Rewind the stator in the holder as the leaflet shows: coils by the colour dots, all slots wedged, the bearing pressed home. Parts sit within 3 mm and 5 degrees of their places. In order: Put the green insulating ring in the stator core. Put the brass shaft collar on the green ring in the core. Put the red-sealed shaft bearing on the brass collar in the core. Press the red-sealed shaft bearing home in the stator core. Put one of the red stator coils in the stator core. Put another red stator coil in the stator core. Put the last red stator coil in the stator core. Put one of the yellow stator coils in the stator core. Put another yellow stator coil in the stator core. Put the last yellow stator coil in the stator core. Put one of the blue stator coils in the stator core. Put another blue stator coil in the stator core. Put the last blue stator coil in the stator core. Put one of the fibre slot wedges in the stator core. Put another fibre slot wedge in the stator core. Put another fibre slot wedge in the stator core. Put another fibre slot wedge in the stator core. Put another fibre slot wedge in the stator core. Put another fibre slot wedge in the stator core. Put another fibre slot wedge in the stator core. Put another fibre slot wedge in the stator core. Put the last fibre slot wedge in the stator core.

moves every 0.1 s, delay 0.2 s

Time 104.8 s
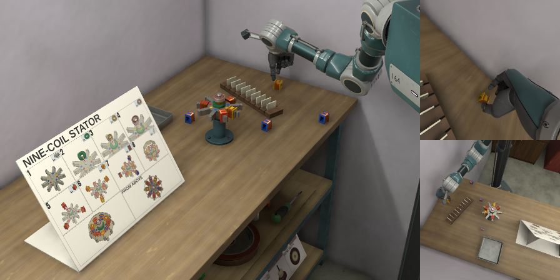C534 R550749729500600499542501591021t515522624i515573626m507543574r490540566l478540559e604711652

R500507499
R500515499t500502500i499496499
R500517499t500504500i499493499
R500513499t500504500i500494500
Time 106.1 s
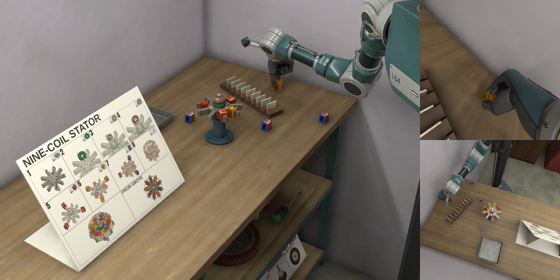C534 R550755729500600499541501591010t515528624i515563626m507543574r490540566l478540559e603712651

R498490499m500500497r500500497
R494481499500498500500t501514496m500500497l500500498
R483472499500495500500m500500497r500500497l500500498
R472466499500493500500e484488516
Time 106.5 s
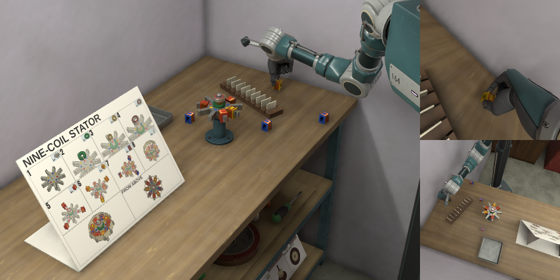C534 R550754729500600499541501591009t515529624i515562625m507543570r490540562l479540556e603712651

R463464498500492500500m500500497r500501497l500501498e478485518
R459465495500491499500e474484516
R457470487500491499500m500500497r500501498l500501498e473487511
R457476478500490500500
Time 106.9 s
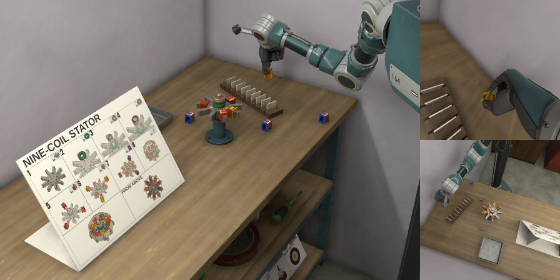C534 R539741729500600499533501594009t515529624i515562625m507544566r490540559l479540553e598708656

R459485468500490500500
R462491462500491500500m499501499r499501499l500501499
R464496459500491500500
R465498458500491500500
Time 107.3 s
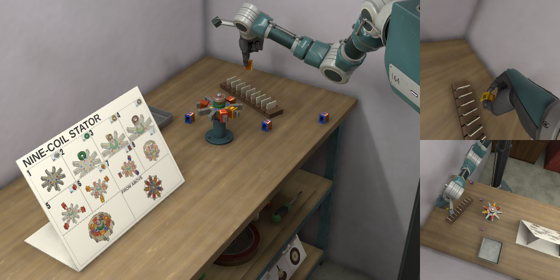C534 R521732721501600499520501598009t515529624i515562625m507544564r490541557l478541552e588704659

R466500457500490500500e482501493
R466500457499491500500e481500493
R466499457499491500500
R466499457500491500500
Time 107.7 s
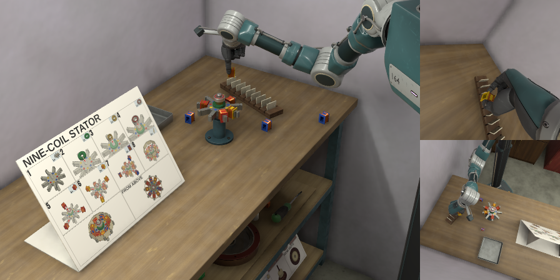C534 R506731704502600500507500600009t515529624i515562625m506545563r490542556l478542551e580706655

R467499457500490499500
R467499457499490500500
R466499458499491500500
R466500457500491500500
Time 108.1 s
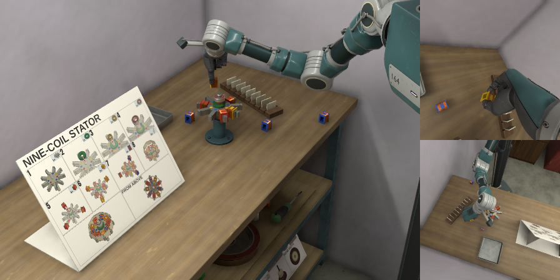C534 R491731687503600500493500600009t515529624i515562625m506545563r490542556l478542551e571706650

R468499456500491500500
R472499454500490500500
R479498451500490500500e484499482
R489499448500491500500e490503483
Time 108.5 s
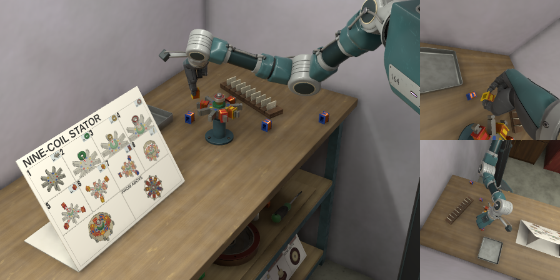C534 R476731669504600500480500598009t515529624i515562625m506545563r490542556l478542551e560706642

R502499450500492500500e500508486
R513501456500492500500
R518502471499494500500
R517504486499497500500
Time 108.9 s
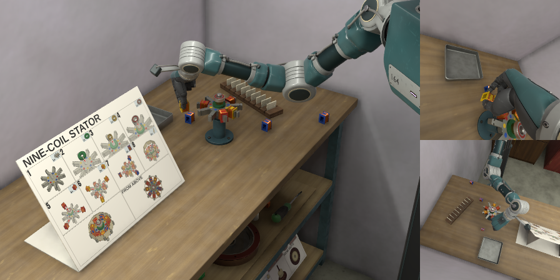C534 R470731648505600501468500595009t515529624i515562625m506545563r490542556l478542551e556707635

R511503496
hold
hold
hold
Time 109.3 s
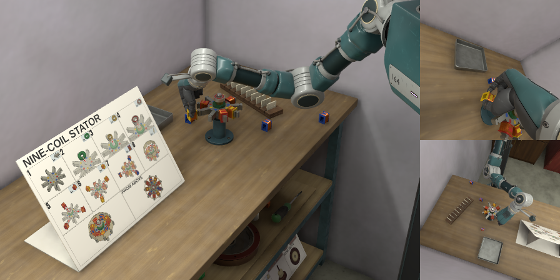C534 R476732641504600501462501593009t515529624i515562625m506545563r490542556l478542551e561711634

hold
R502499500
R503500501500499500500
R505500501
R506499502
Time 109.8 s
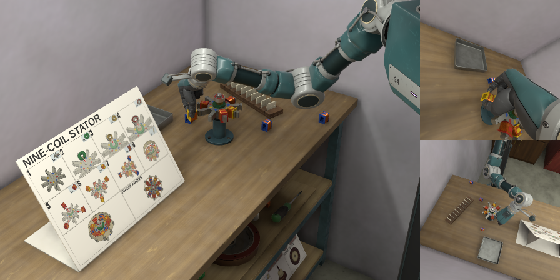C534 R476732641504600501462501593009t515529624i515562625m506545563r490542556l478542551e561711634

R506499502
R506499502
R507499501
R507499501501500500500
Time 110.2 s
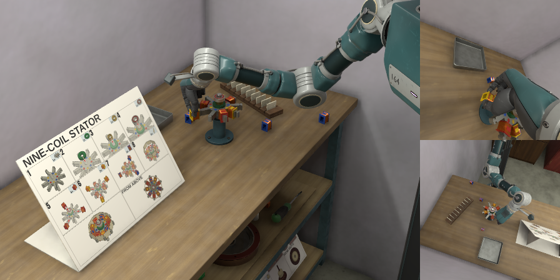C534 R478733642504600501462501592009t515529624i515562625m506545563r490542556l478542551e563711635

R506499502
R506499502
R507499502
R507499502
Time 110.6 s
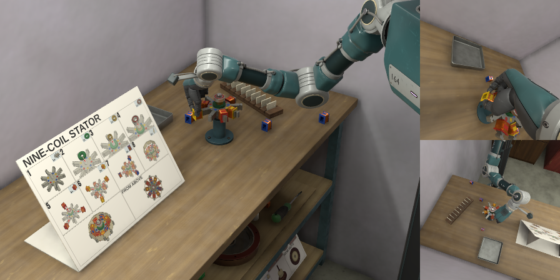C534 R480733642505600502462500592009t515529624i515562625m506545563r490542556l478542551e565712636

R506499502
R506499502
R506499502
R507499502
